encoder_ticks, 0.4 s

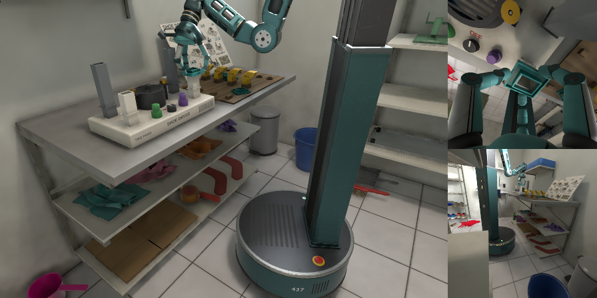R joints 15 10 115 40 -107 124, 432 -24 955, 0 0 -100, -50 -87 0, 58, tips 0 -32 151, 35 20 152, -34 20 152. Torso joints 761. Base. Camera 204 947 1199, 10 -86 -50, -99 -10 -2
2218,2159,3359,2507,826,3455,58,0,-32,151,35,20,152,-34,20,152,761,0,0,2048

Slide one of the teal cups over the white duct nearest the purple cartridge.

2220,2126,3290,2491,903,3388,43,0,-28,150,19,16,148,-19,14,148,761,0,0,2048
